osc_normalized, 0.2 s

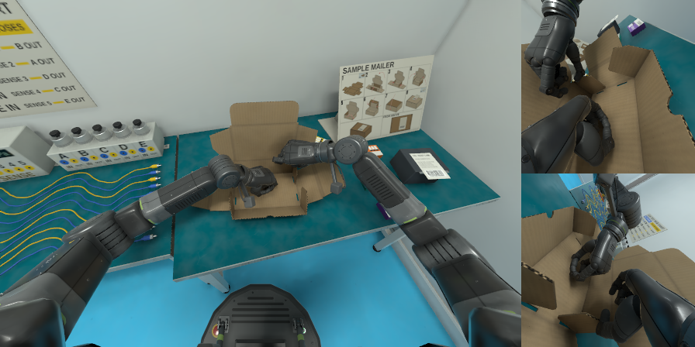R 539 -88 78, 47 20 -86, 1 97 23, 16, tips 18 25 106, 17 70 108, 6 43 74, -10 40 66, -21 39 60. L 472 -18 -3, 6 -8 -100, -50 86 -10, 0, tips 17 -42 104, 19 -52 106, 7 -45 62, -10 -43 56, -22 -41 51. Base. Head 0 47. Camera 114 0 570, 61 0 -79, 0 -100 0

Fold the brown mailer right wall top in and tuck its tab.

[-0.101, -0.002, -0.047, 0.008, -0.007, 0.004, 0.64, 0.000, 0.000, 0.000, 0.000, 0.000, 0.000, 0.000, 0.000, 0.000, 0.000, 0.000, 0.000, 0.000, 0.000, 0.000, -0.002, -0.001, 0.002, 0.000, 0.000, 0.000, 1.00, 0.000, 0.000, 0.000, 0.000, 0.000, 0.000, 0.000, 0.000, 0.000, 0.000, 0.000, 0.000, 0.000, 0.000, 0.000, 0.000, 0.000, 0.000, 0.000, 0.000]
